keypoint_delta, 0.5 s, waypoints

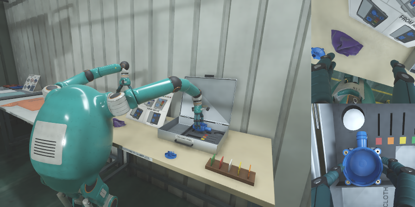R 332 444 1132, 17 98 -10, -54 0 -84, 82, tips 0 -52 146, 12 47 146, -12 46 146. L -234 269 1274, 0 100 0, 96 0 -28, 126, tips 0 75 145, 12 -74 147, -12 -74 147. Base. Camera 511, 0 25 97, 100 -1 0

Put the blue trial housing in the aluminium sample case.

R499515499494499488510500513t500526498i500480498m500481498 L500500500
